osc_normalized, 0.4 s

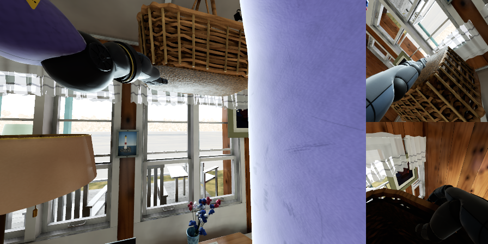R 193 -694 1118, 52 -34 -78, -61 -79 -7, 36, tips 17 20 106, 26 72 107, 7 72 107. L 408 -303 988, 9 -41 91, -15 89 42, 26, tips 51 -88 64, 26 -130 85, 7 -130 85. Head -60 -4. Camera 177 -80 788, 50 -87 6, -87 -50 0

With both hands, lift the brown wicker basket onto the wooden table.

[-0.010, 0.011, 0.001, 0.008, 0.020, 0.014, 0.25, 0.000, 0.024, 0.000, 0.000, 0.000, 0.000, 0.000, 0.000, 0.000, 0.000, 0.000, 0.000, 0.000, 0.000, 0.000, 0.39, 0.000, 0.000, 0.000, 0.000, 0.000, 0.000, 0.000, 0.000, 0.000, 0.000, 0.000]
